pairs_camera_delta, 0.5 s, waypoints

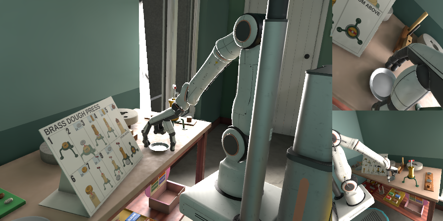R -31 162 1242, -2 95 30, -93 -13 35, 107, tips 21 2 177, 33 130 178, 9 130 178, -14 57 94, -30 56 85. Base. Camera 548, 2 -95 -30

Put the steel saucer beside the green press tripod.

position x=+0 y=+0 z=+1 grip=-10 thumb thumb_x=+0 thumb_y=+4 thumb_z=+0 index index_x=+0 index_y=-7 index_z=+0 middle middle_x=+0 middle_y=-7 middle_z=+0 ring ring_x=+0 ring_y=+0 ring_z=+0 little little_x=+0 little_y=+0 little_z=+0 | base forward=+0 left=+0 turn_left=+0.0
